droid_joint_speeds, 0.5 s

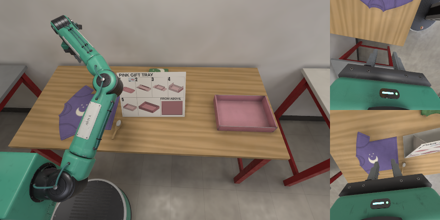R joints 114 20 -91 64 103 -103 46, 704 -124 1171, 10 -1 -100, 0 -100 1, 36. L joints 126 52 -98 97 115 -108 -43, 538 308 1175, -1 0 -100, -100 0 1, 44. Torso joints 554. Base. Camera -57 -642 1777, 58 6 -81, 5 -100 -4

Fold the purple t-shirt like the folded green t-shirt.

[-0.02, 0.11, -0.01, 0.24, 0.03, 0.01, 0.53, 0.60, -0.11, -0.04, 0.00, 0.14, -0.04, 0.15, 0.14, 0.60, 0.000, 0.000, 0.000, 0.000]
